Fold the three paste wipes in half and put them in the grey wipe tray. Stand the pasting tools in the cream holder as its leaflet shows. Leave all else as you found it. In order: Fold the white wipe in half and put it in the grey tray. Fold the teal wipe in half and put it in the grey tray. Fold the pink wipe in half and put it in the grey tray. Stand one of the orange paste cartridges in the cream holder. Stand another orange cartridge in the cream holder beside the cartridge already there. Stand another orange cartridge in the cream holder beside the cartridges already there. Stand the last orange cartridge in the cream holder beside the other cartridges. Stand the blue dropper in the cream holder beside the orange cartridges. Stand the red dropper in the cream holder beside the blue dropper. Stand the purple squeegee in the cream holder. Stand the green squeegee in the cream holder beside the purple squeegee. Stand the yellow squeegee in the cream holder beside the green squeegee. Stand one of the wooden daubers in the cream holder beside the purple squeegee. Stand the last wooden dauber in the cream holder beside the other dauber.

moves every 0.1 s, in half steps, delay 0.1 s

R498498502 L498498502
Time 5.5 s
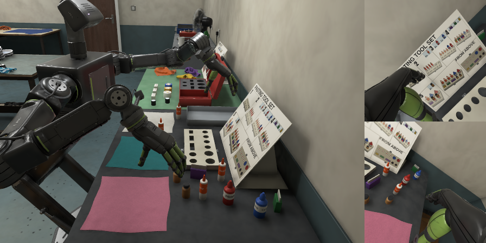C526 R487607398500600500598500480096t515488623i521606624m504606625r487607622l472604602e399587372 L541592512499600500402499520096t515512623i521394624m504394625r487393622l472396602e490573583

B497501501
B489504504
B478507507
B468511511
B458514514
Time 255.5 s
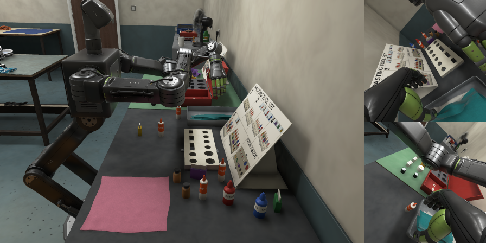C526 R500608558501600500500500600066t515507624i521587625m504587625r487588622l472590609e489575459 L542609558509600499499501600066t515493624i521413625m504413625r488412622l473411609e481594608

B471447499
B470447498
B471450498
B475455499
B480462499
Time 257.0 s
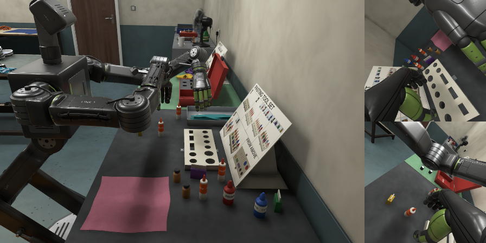C526 R477607515502600500501499600066t515507624i521587625m504587625r487588622l472590609e466575417 L519608514509600500500500600066t515493624i521413625m504413625r488412622l473411609e459594566

B496494500
B496493500
B496492500
B495491500
B495491499
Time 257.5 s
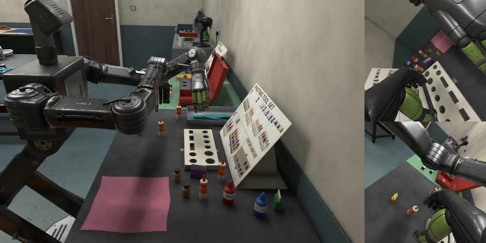C526 R475607511502600500500500600066t515507624i521587625m504587625r487588622l472590609e463575412 L517609510509600500500500600066t515493624i521413625m504413625r488412622l473411609e457594562

B495491499
B495491500
B495491500
B495491500
B494490500
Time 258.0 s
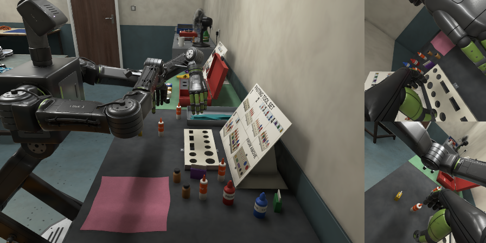C526 R472607506502600500501500600066t515507624i521587625m504587625r487588622l472590609e461575408 L514609506509600500500500600066t515493624i521413625m504413625r488412622l473411609e455594558

B494490500
B495491500
R498498498 B496491500
B496492500
L498498498 B496492499
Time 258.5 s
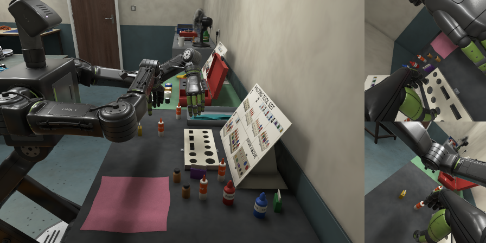C526 R469607501502600500501500600066t515507624i521587625m504587625r487588622l472590609e458575403 L511609500509600500500500600066t515493624i521413625m504413625r488412622l473411609e452594552

B496493499
B496493500
B496494500
B497495500
B498496500
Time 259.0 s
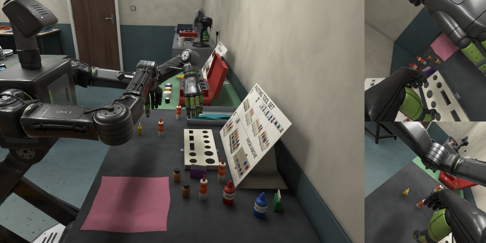C526 R467607497502600500501500600066t515507624i521587625m504587625r487588622l472590609e456575399 L509608496509600500501500600066t515493624i521413625m504413625r488412622l473411609e450594548

B498496500
hold
B499498500
hold
hold
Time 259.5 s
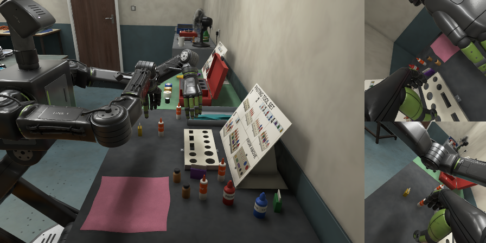C526 R467608495502600500501500600066t515507624i521587625m504587625r487588622l472590609e455575398 L508609495509600500501500600066t515493624i521413625m504413625r488412622l473411609e449594547

hold
hold
B499499500
hold
B499498500
B499498500
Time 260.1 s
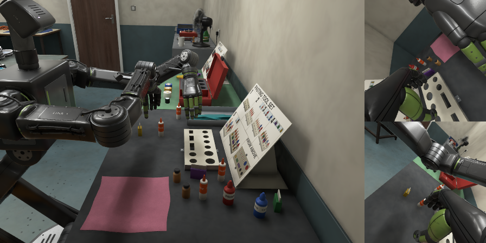C526 R466607495502600500501500600066t515507624i521587625m504587625r487588622l472590609e455575397 L508608494509600500501500600066t515493624i521413625m504413625r488412622l473411609e449594546

B499497500
B498497500
B498497500
B498497500
B498497500
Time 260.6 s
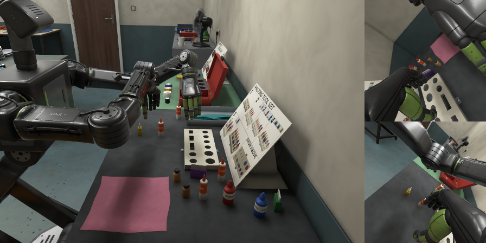C526 R466608494502600500501500600066t515507624i521587625m504587625r487588622l472590609e454575396 L507609493509600500501500600066t515493624i521413625m504413625r488412622l473411609e448594545

B498497500
B498496500
B498496500
B498496500
B498496500
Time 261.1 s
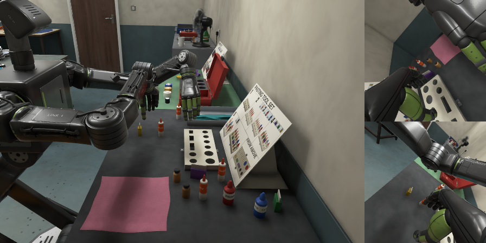C526 R465608492502600500501500600066t515507624i521587625m504587625r487588622l472590609e453575394 L506609491509600500501500600066t515493624i521413625m504413625r488412622l473411609e447594543

B498495500
B497495499
B497495499
B497495500
B497495500
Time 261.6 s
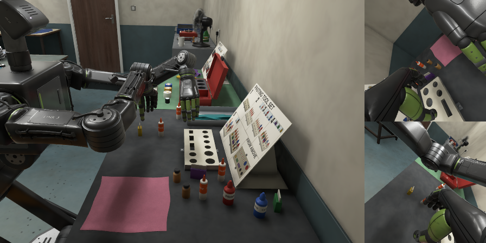C526 R463608489502600500501500600066t515507624i521587625m504587625r487588622l472590609e451575391 L505609488509600500501500600066t515493624i521413625m504413625r488412622l473411609e445594540

B497495500
B497495500
B497495500
B498496500
B500501500
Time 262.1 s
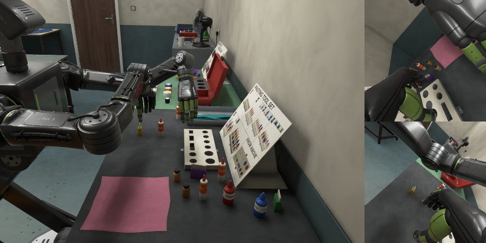C526 R462607487502600500501500600066t515507624i521587625m504587625r487588622l472590609e450575389 L503609486509600500501500600066t515493624i521413625m504413625r488412622l473411609e444595538

B504507500
B506511500
hold
hold
hold
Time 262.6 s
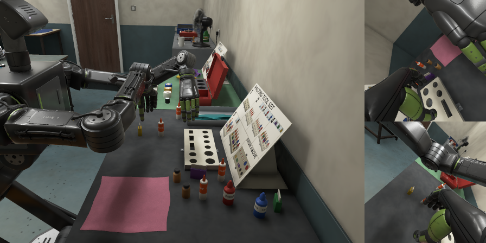C526 R464608490501600500501500600066t515507624i521587625m504587625r487588622l472590609e452575392 L506609490509600499501500600066t515493624i521413625m504413625r488412622l473411609e445595541

hold
hold
hold
hold
hold
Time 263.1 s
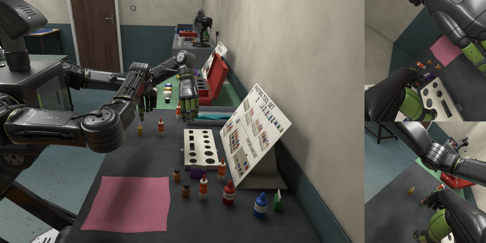C526 R463608489502600500501500600066t515507624i521587625m504587625r487588622l472590609e452575392 L505609488509600500501500600066t515493624i521413625m504413625r488412622l473411609e445594541

hold
hold
hold
hold
hold
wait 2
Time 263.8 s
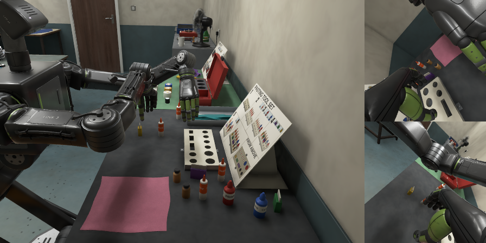C526 R463608489502600500501500600066t515507624i521587625m504587625r487588622l472590609e452575392 L505609489509600500501500600066t515493624i521413625m504413625r488412622l473411609e445594541

B500501500
B501503500
B503504500
B503504500
B500500500
R492498484 L490498484
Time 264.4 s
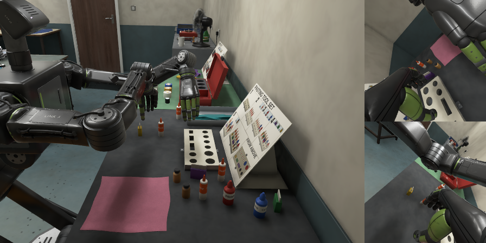C526 R464608491501600500501500600066t515507624i521587625m504587625r487588622l472590609e452575393 L506609490509600500501500600066t515493624i521413625m504413625r488412622l473411609e446594542

R478496458 L478494458
R473498436 L469496434500500500500
R471502426 L467502424500500502500
R469504420 L465506416
R465506416500498500500 L463506412500498502500
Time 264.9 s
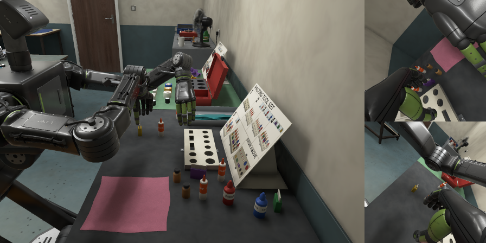C526 R459608477502600501501499600066t515507624i521587625m504587625r487588622l472590609e448577377 L500609476508600500501500600066t515493624i521413625m504413625r488412622l473411609e447598536

R465508416e461508416 L463506414
R465510416 L465506416498500502500
R467512422 L467510420498500504500
R469514424 L469514424
R473514428 L473514428
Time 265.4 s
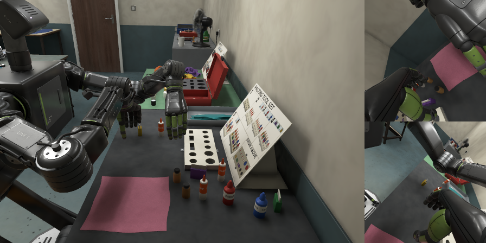C526 R450611454502600501500499600066t515507624i521587625m504587625r487588622l472590609e436580355 L491612453505600500499500600066t515493624i521413625m504413625r488412622l473411609e449600524

R475516432 L475514432
R475520436500498502500 L477516434498500502500
R475520438 L479518438
R477522440 L483520440500500502500
R481524444 L485522444500500502500
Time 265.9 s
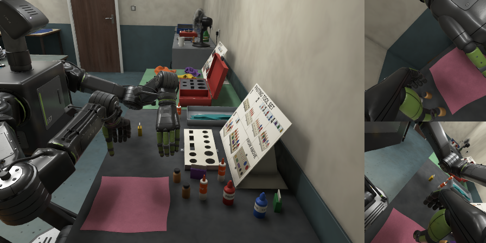C526 R444616436502600502499498600066t515507624i521587625m504587625r487588622l472590609e419584340 L485617434504600500499500600066t515493624i521413625m504413625r488412622l473411609e449602512

R483534448 L487532448e498500472
R483548450 L490548452e500496484
R486556456 L492556458e502494490
R488560462 L492560464498500502500e502494492
R490554470 L494554472e502494492
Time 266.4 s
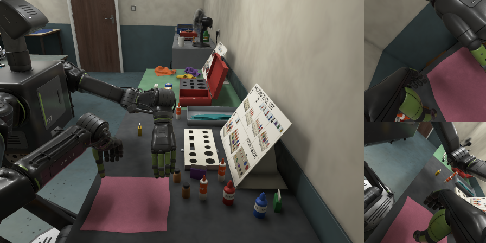C526 R440629421501600501499499600066t515507624i521587625m504587625r487588622l472590609e403586332 L483629421503600500500500600066t515493624i521413625m504413625r488412622l473411609e449601507

R494542478 L498544480e502492492
R496526486 L498526490e502494494
L498508498
hold
L498498502500500500500
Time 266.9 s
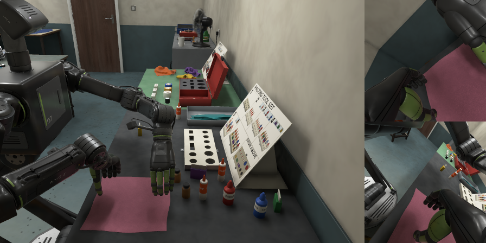C526 R439637417501600501499499600066t515507624i521587625m504587625r487588622l472590609e399587330 L482637417502600499500501600066t515493624i521413625m504413625r488412622l473411609e449600506

hold
R498498502
L498496502
hold
L498496504
R498498506 L500496506
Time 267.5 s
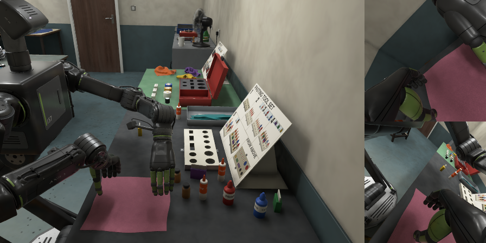C526 R439637417501600501499499600066t515507624i521587625m504587625r487588622l472590609e399587330 L482637417502600500500500600066t515493624i521413625m504413625r488412622l473411609e449600506

hold
L498498504
hold
hold
R498508502 L498508502
